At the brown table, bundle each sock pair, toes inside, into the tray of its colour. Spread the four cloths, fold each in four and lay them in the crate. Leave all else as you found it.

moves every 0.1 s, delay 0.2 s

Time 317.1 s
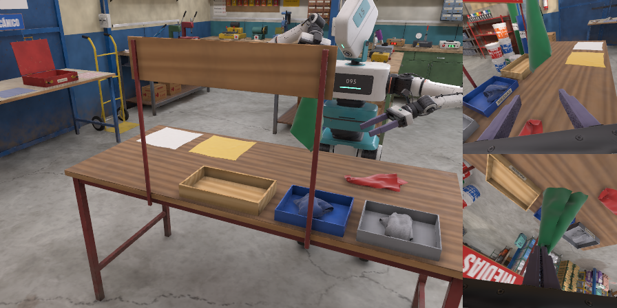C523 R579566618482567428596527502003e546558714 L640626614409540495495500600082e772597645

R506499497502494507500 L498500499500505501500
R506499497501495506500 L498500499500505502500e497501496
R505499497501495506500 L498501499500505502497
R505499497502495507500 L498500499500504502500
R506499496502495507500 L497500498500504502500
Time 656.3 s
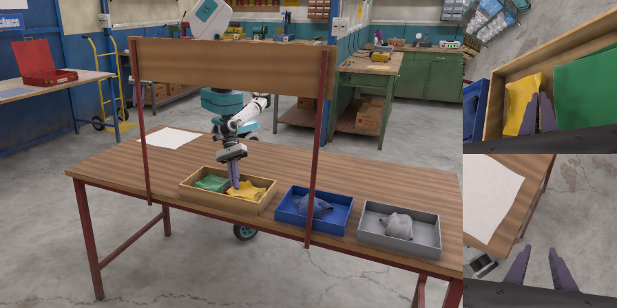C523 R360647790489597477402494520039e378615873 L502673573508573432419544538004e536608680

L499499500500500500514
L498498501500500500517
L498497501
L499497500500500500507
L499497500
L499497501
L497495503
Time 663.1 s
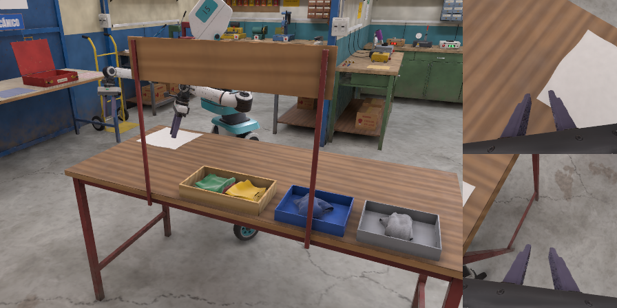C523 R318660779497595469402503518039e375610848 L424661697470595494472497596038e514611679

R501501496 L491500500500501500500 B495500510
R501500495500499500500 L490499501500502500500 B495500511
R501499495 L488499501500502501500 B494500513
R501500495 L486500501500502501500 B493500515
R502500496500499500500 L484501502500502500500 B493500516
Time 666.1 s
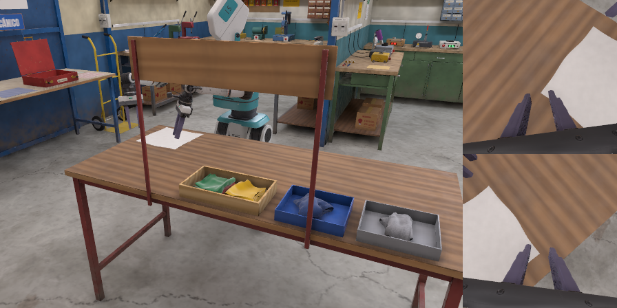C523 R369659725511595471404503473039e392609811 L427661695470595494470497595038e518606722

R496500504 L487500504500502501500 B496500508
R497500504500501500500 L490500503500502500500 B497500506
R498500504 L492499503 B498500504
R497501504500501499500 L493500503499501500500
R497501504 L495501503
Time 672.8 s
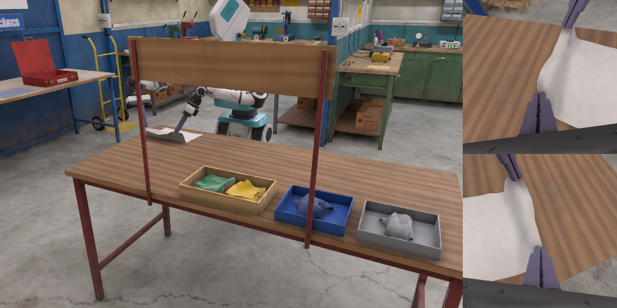C523 R380660738528585454419494441002e386622836 L426660712446584498505505600003e534618723

R508491516491488498500 L509491515497513508500
R508493517492489498500 L509493515497512508500e523506498
R507494517492489498500 L510495515497512508500
R508495517491489498500 L510496515497513508500
R508496518491489497500 L510496515496512509500
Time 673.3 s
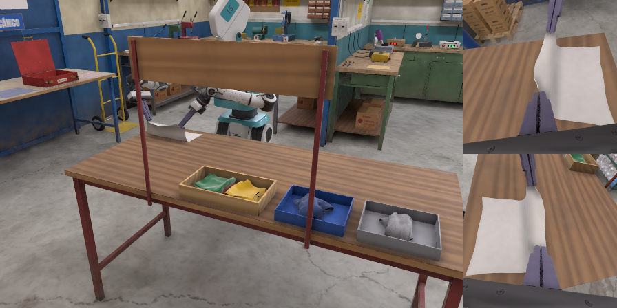C523 R385654747541575448434485427002e385624848 L431655720434574507526514595003e547622721

R507496518492488498500 L510496516496512508500
R507497517492489498500 L510497515497511507500
R506498514493491498500 L508498512498509506500
R504499511495494499500 L507499509498507505500
R502500508497496500500 L505499506499505504500
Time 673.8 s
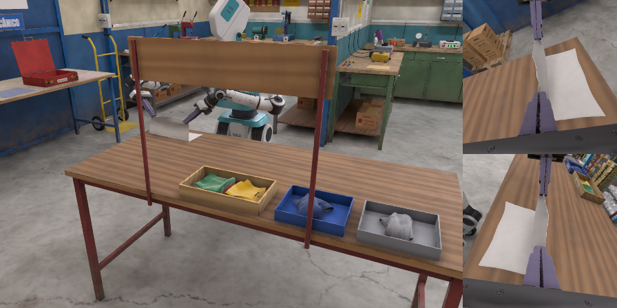C523 R389652756555564446449474418002e386626857 L437653729426564519544525586003e559627722

R501500505 L503500504500503501500
R500500501500499500500 L501500501500501500500
R500500500
L500500499
hold
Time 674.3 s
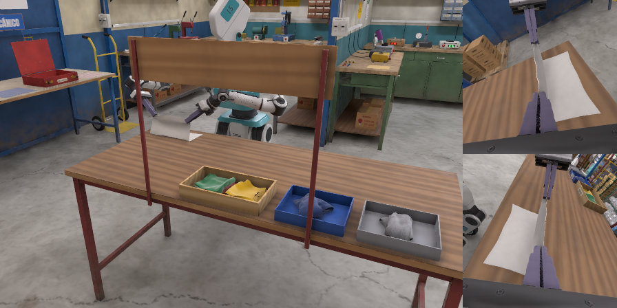C523 R391652759558561446454471416002e387626860 L438652731424561523548529583003e562629723

hold
hold
R501501502498500501500e500505505 L502501502498500501500
R503502505496500502500 L504502506496500502500
R506503508494499502500 L506503509494501504500
R508503510491499503500 L507503511493501506500
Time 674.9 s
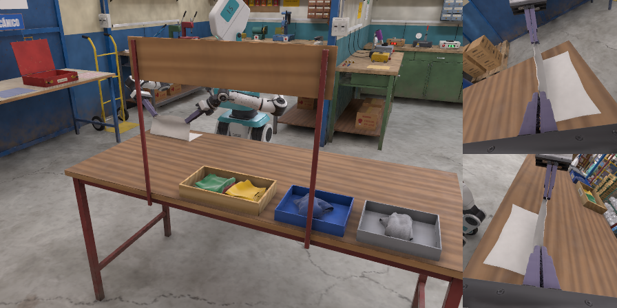C523 R391652759558561446454470417002e387627861 L439653731424561522548530583003e563630723

R510507511489499504500 L508506513491501507500
R510508512488499504500 L508508515490501507500
R510508513489499504500 L508508516490501507500
R509510513490499504500 L507509515490500507500
R509512513493500504500 L507511514493499504500
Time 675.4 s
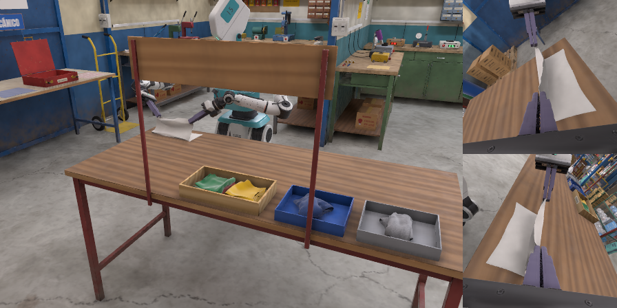C523 R396655765555554436458452423002e390629875 L443655738418555515545547576003e571635726

R509513513497501504500e509497522 L507513514495499501500
R508515513498502504500e509497520 L508515513496499499500
R507516512498502504500 L508516513496498499500
R507516512499502503500 L507516512496498499500
R507516512500502503500 L506516512496498498500
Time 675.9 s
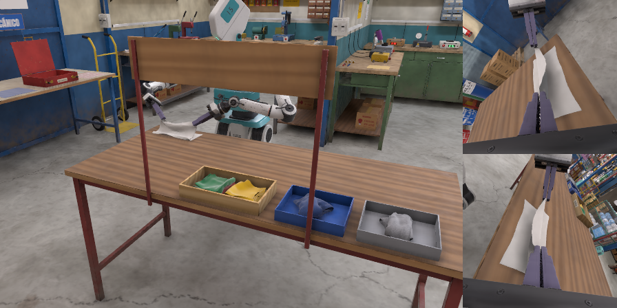C523 R400662772549551430461441429002e396628889 L447662746414551507541559570003e578641732

R506515510500502503500 L505515511497498498500
R505513508500502503500 L504514509498498498500
R504510506500501502500 L503511507498498499500
R502507504501501502500 L503507504
R501504502 L502504502
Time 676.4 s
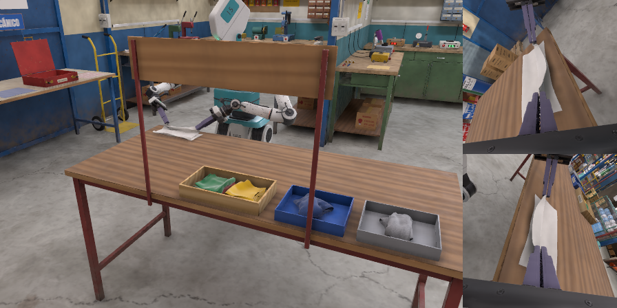C523 R404670778543553427462437432002e403631896 L450670752416554500540562567003e579648738

R501501501500500500500 L500501500500500499500
hold
L500500500
hold
hold
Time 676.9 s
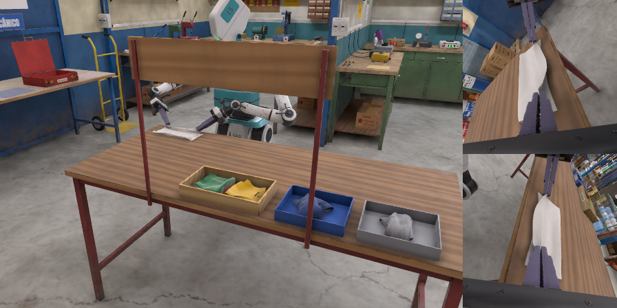C523 R405672779542554427463437432002e405631898 L451672753416554498539563567003e580649739

R500501500 L500501500
R500503500 L500503500
R499503500 L501504500
R499503500 L501504500
R500503500 L501503500
R500503500 L500503501500499501500
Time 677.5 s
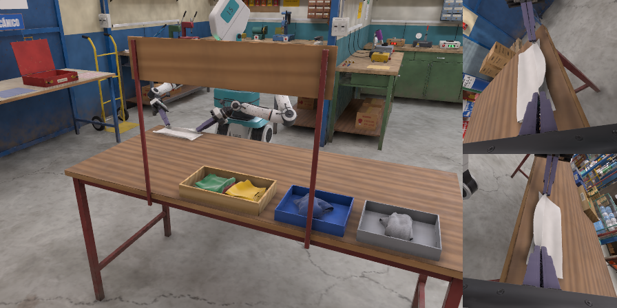C523 R404673779542554427463437432002e405632898 L451673753416554498539563567003e580649740

R500502500 L500502501
L500500500500500500500
hold
hold
hold
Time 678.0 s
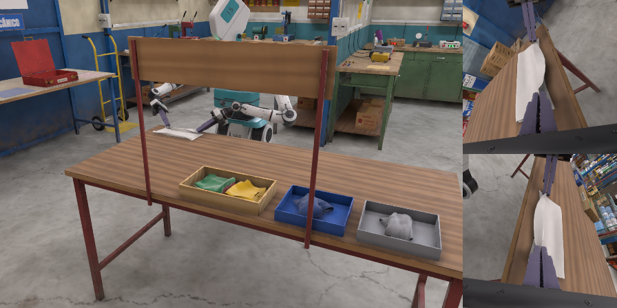C523 R404674779542554427463437432002e405632897 L451674753416554498539563568003e581650741

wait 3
R500500500500500500511 L500500500500500500510
R499499499 L500499499
R499498498500500500513 L500498498500500500512
R499498498 L499498497
R499498498500500500503 L499498498500500500515
R499498498 L499498498
R498498499 L499498499
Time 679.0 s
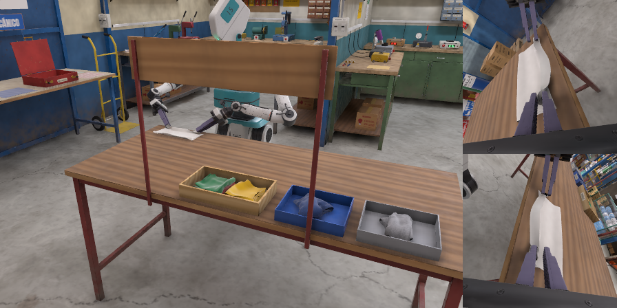C523 R404673778542554427463437432015e405632897 L451674752416554498539563568015e580649740

R498498504 L504498501
R497497510e503496507 L510497503
R496496516e507496511 L516496505
R495494519e509497512 L519494506
R495493516502502498500 L516493504501498499500
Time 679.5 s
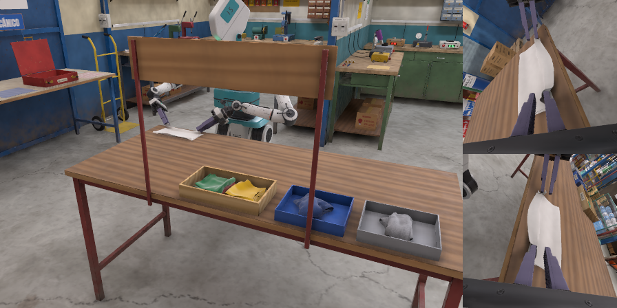C523 R403672780542554427463437432018e405631898 L453672753416554498539563568018e582649740

R495493510504504497503 L511494501504497497500
R494494505507506496500 L506493497506495495500
R494494502510508495500 L503493495507493493500
R495493501511510494500 L501493495508493493500
R496493500510510494500 L500493494508493493503
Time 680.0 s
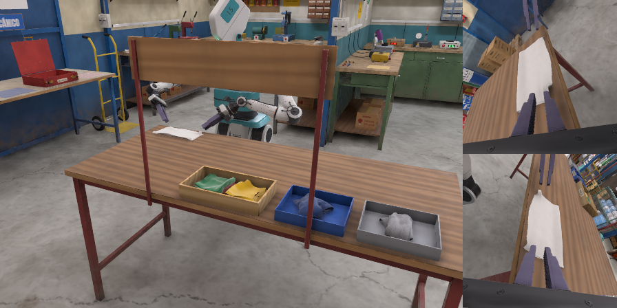C523 R400668787540557428456443431018e407628903 L460669754418558497538558572018e587646739

R496494500510510494500 L500493493508492493500
R495494500510510494503 L499493492508492493500
R496494499510510494500 L498493491508493493500
R497494499510509494500e488482494 L498493490508493493500
R496494499510509494500 L498493490508492493500
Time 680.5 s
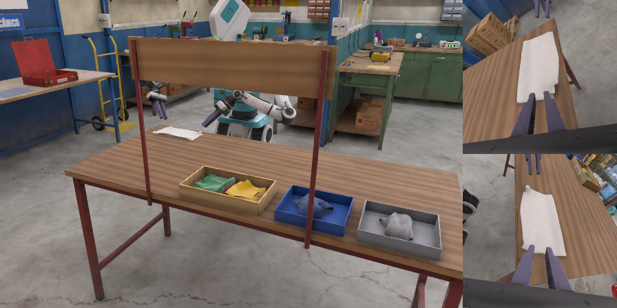C523 R397665788533567433437463432024e403620902 L460665750428569495533541585021e577646735

R496495499510510494500 L498493491508492493500
R497495499510510494500 L498493492508493493500
R498496498511510494504 L499493492508493493500
R497497498511510494500 L499493492508493493500
R497497498510510494505 L500493492508493493500
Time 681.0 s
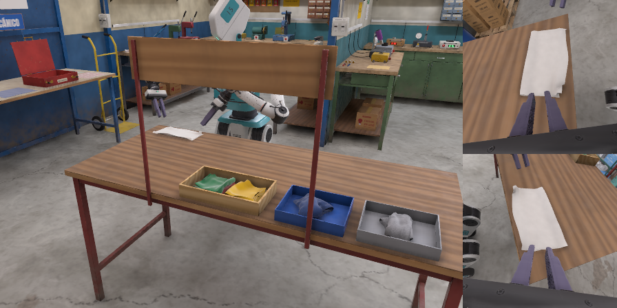C523 R396662787530575441422484440024e396611899 L459661745438579497524523594021e565642730

R498497498508510495500 L501493492506492494500
R498498497506510497500 L503493492503491495503
R498499497505510499500 L505494491502492495500
R497499496505511500503 L506493490502492496500
R497499496505511500500 L509494488502491496500
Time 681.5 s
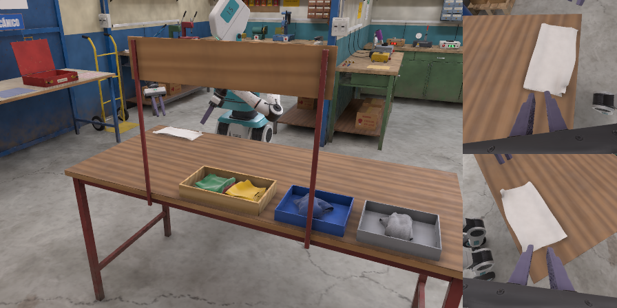C523 R394660786527582449411502455029e391604894 L460657740448586499512509599021e557638727

R498498496504510500500 L511493487501491496500
R498498495504510499500 L513493487501492496500
R498499495505511499500 L515494487502492496500e506489493
R498499495505511500500 L518494485502492496500e513481489
R498499494505511500504 L520494485501492496500e515479489
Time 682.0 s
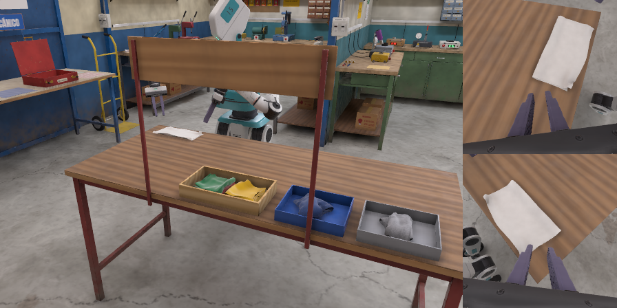C523 R393659783518586452403506475032e389599890 L465653734456590494496505600024e556634725

R499499494505511499500 L521493485501492496503e517478490
R499500494505511499505 L522494484502492496500e518479492
R499499494504511500500 L524494483502491496500e521477493
R499499493504510500500 L526494483502491496500e521479495
R499499493505510499500 L527493482502492496500e519486498
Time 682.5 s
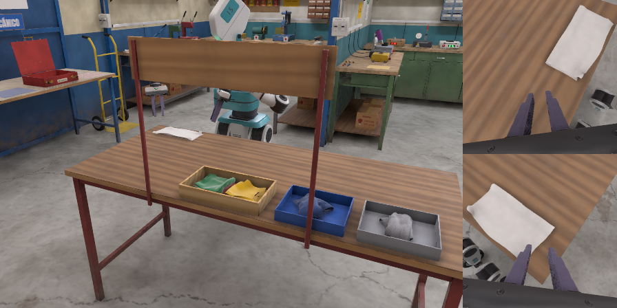C523 R392659780509590458400509497037e385591883 L476650725464593490480503598027e564624720

R499500492505511499503 L528494481502492496500e520486499
R500499492505511500500 L530494481502492496500e522484500
R500499492505511500500 L531494481502492495500e523484501
R500499492504511499500e498487480 L532494480502491496500e522487503
R500500492504510499500e499489480 L533495480501491496503e523490505
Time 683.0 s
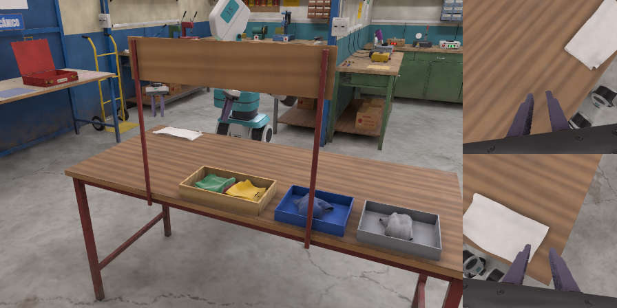C523 R391659776502594465402509519040e383580873 L491646715473596488465502594027e577614718

R500500492505510500500e500487477 L534495480501492495500e524485505
R501500491505511500504 L535495480502492495500e524484506
R501500492504510499500 L532495481502492496500
R501500493503508499500 L527495484501494497500
R500500495502506500500 L521496488500496498500
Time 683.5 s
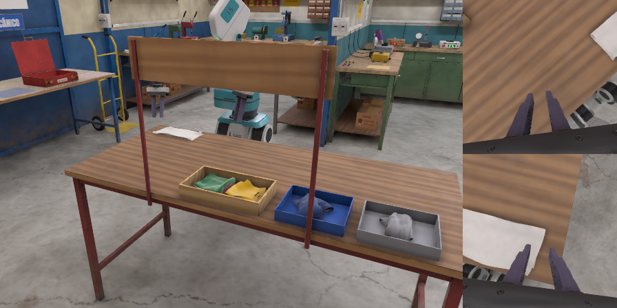C523 R391659771496597475408507539040e383572860 L510643703483598487450502587027e590606721

R500500496502504500500 L515498492500496498500
R501500498501502500500 L508499496
R500500499
hold
hold
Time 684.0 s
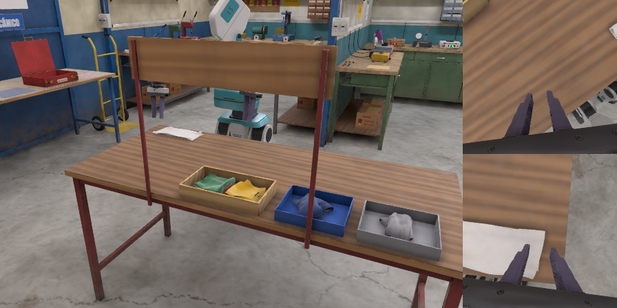C523 R392659769495598479413506549044e383569853 L520641697488598487443503582030e595604723

hold
hold
B500500496
B500500486
B500500472
R499500501 L499500500 B500500457
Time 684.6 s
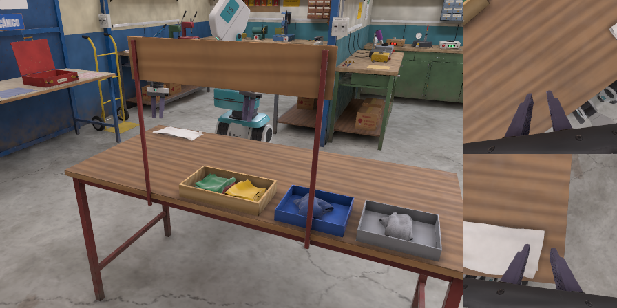C523 R391659770494598479413506550044e383569854 L519641697488598487444504583030e595604722

L498500500 B500500446
R500500501 B500500437
R500500501 B500500432
B500500429
B500500431
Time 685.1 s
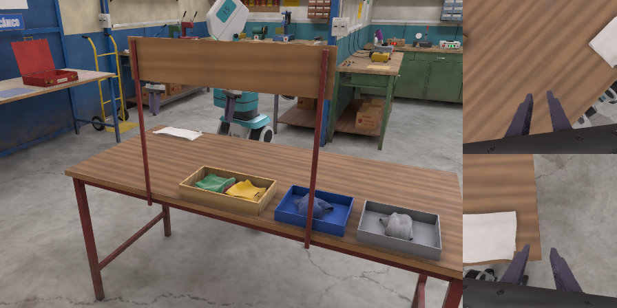C523 R381659795490598481425506566044e389569876 L492641699485598490461503592030e574604710

B500500436
L500500500 B500500444
B500500454
B500500467
R500500499 L501500500 B500500482
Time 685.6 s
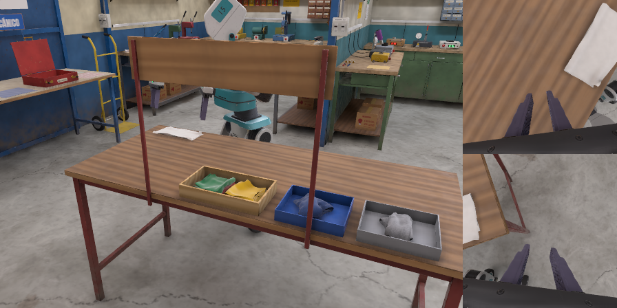C523 R376659829486598483443506582044e404569907 L460641709484598494485504599030e541604699

hold
R500500498 L502500499
R500500499 L501501499
hold
hold
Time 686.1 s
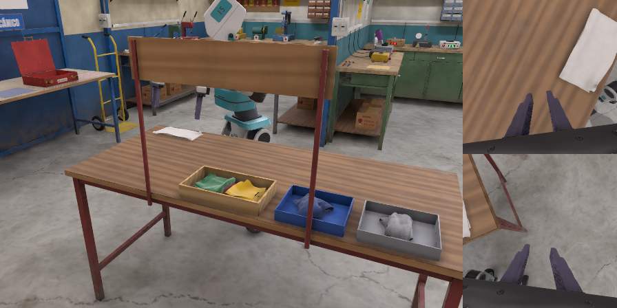C523 R376659835485598484447506584044e409569914 L455641711483598495489504599030e533604698

L497501504500498500503
L495503509500495499510
L491505515501493499500e485500501
L488507520501490499520e482496501
L486509523501488499500e478497502
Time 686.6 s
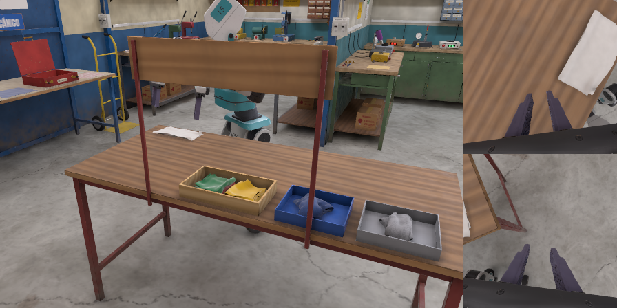C523 R376659835485598484447506584044e409569913 L453643714484599494484504599039e531605698

L484512525502487499510e474499504
L483513524502486498500e475499504
L483514523502486498509e475496505
L483515523502486499500e474499507
L483515522502486499510e475504508
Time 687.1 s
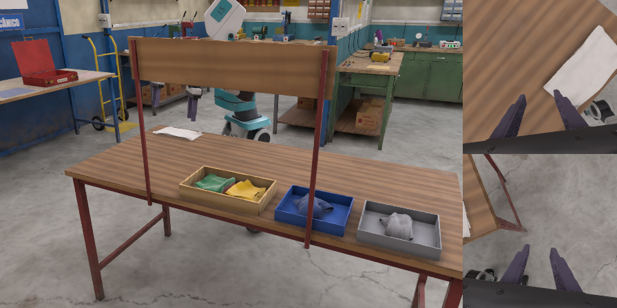C523 R376658835485598484447506584044e409569913 L445649727489599493461502592069e518604700

L484516521502486499500
L484517520501486499509
L483518519501486499500
L483519518502486498510
L483519517502486498500
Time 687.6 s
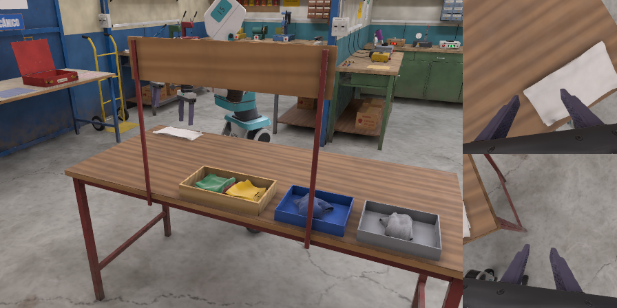C523 R376659835485598484447505584044e409569913 L436658739494600493437501578088e504606705

L483519516502486499509
L483520514502487500500
L483521514502488500508
L484520512502490500500
L487518510502492500503
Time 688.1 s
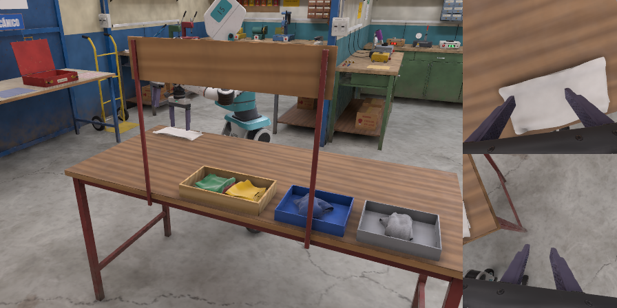C523 R376659835485598484447505584044e409569913 L426669748498600496419501558115e492612713

L490514507501494500500
L493510504500496500500
L496505502
hold
hold
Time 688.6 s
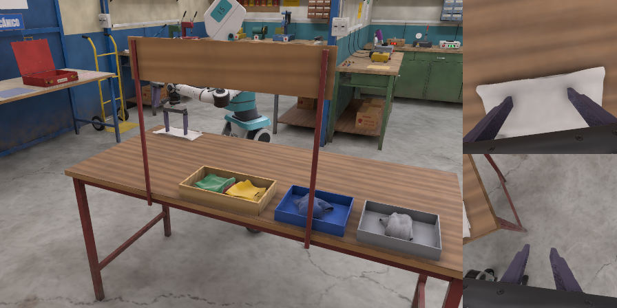C523 R376659835485598484447506584044e409569913 L420677752500600498412501548118e487616718

hold
L500500500
hold
L500501500
hold
L500501500
L500501500
hold
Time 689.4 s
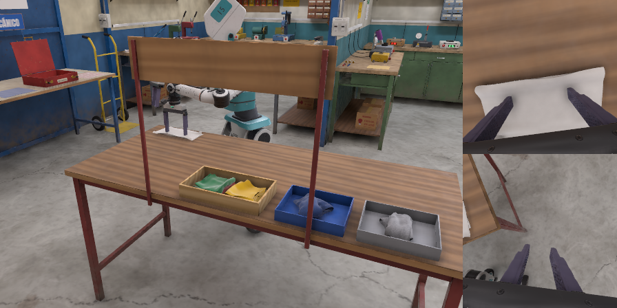C523 R376659835485598484447506584044e409569914 L420677752499600498412500548118e487617719

L500501499
L499501497
L497501495
L497500494
L497500495
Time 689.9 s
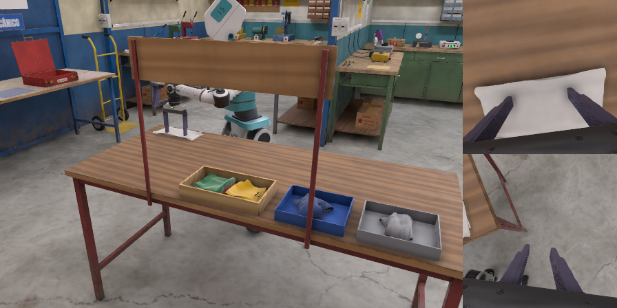C523 R376659835485598484447506584044e409569914 L420678751500600498412501548118e487617719

L497501495
L497502495
L497502495
L498502495
L498502495
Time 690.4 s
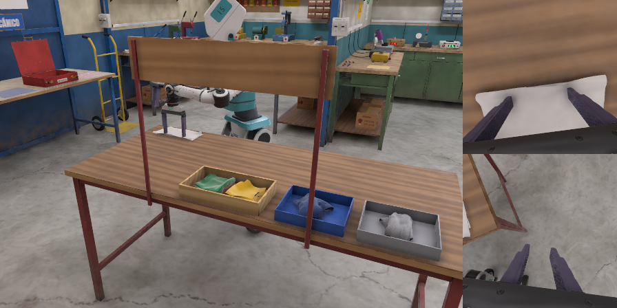C523 R376659835485598484447506584044e409569914 L418678749500600498412501548118e486617719

L498502495
hold
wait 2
L499501499
L498501497
L498501496
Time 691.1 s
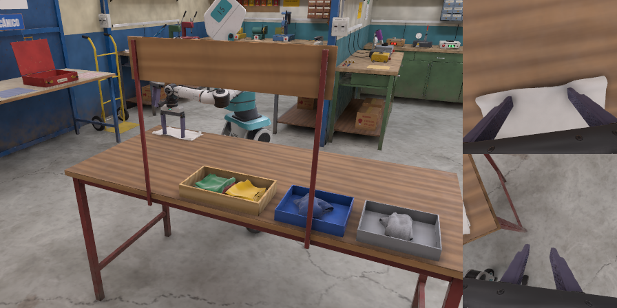C523 R376659835485598484447506584044e409569914 L417679747499600498412500548118e487617719

L498501495
L498501495
L497501495
L497501495
L497501495
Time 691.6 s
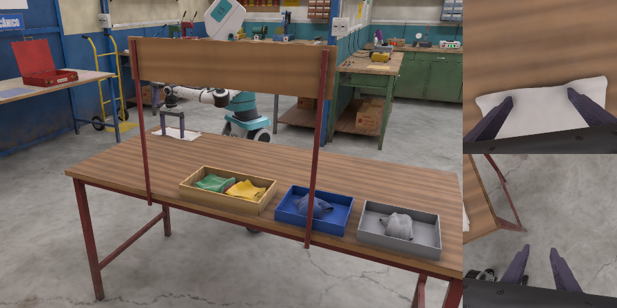C523 R376659835485598484447506584044e409569914 L416679745499600498412500548118e486616719

L498501496
L499501498500500500500
hold
hold
L501496501499500500500
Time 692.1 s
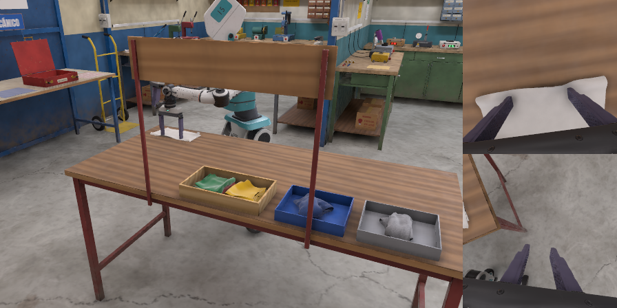C523 R376659835485598484447506584044e409569913 L415679743499600499412500548118e486616719

L501492502498499501500
L501489503496499502500
L503489506495500503500
L505492512493500504500
L508496516490500505500
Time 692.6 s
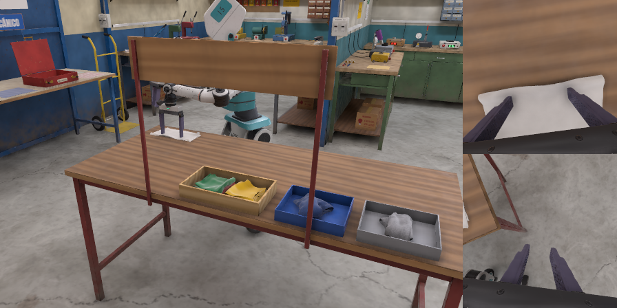C523 R376659835485598484447506584044e409569913 L415676743498600495412500547118e486615718

L510497521489500505500
L512497524489500505500
L512498526489500505500
L512498526490500505500e487494510
L511498523490500506500e485487510
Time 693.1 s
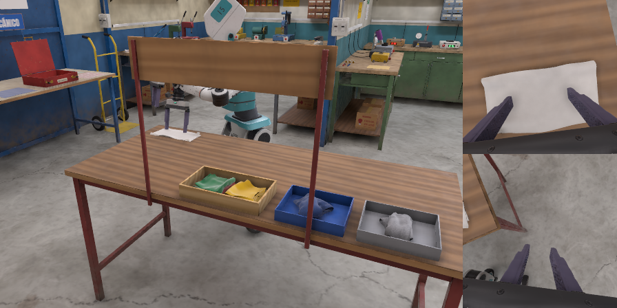C523 R376659835485598484447506584044e409569913 L420673753488597477412500547118e485615720

L509499519490500505500e483486513
L507505515492500503500e484488514
L505511512494500502500e487489512
L504512508496500502500e491493509
L503510505498500501500e495498506
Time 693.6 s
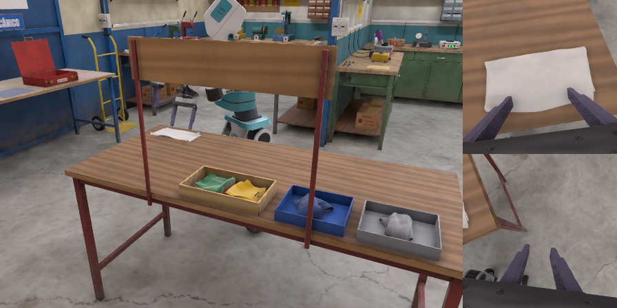C523 R376659835485598484447506584044e409569914 L426673765478589460412500547118e477610726

L501506502e498499502
L500502500500500500500
hold
L500500500
hold
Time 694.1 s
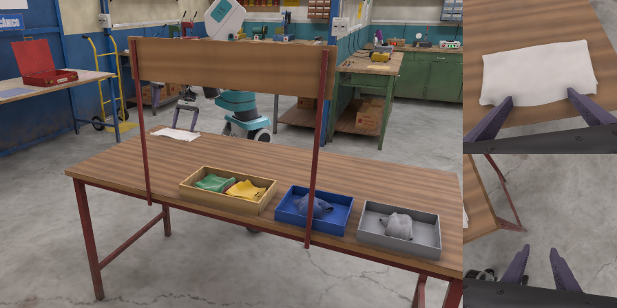C523 R376659835485598484447506584044e409569914 L427677767477587456412500547118e474608729

L499501498
L498501496
L498502497
hold
hold
hold
